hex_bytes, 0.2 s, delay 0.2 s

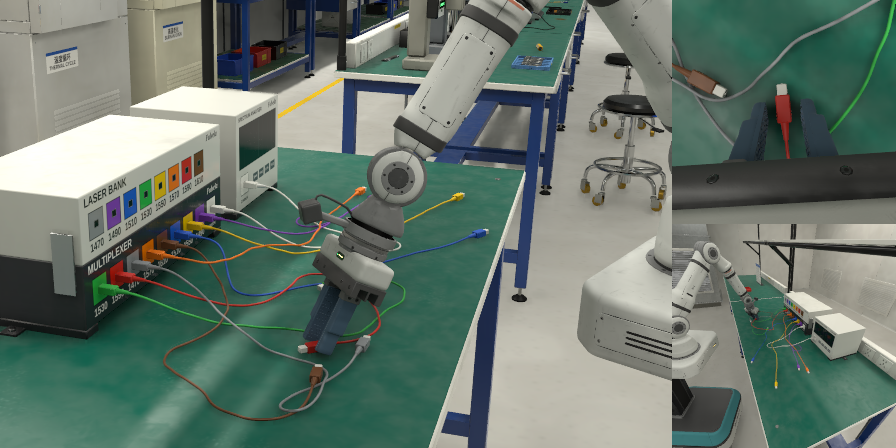R -7 505 1052, -40 90 -18, -43 -1 90, 28. Base. Camera 521, 1 32 95, 100 -3 0

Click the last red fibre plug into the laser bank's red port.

800800800800800800FEF800800800
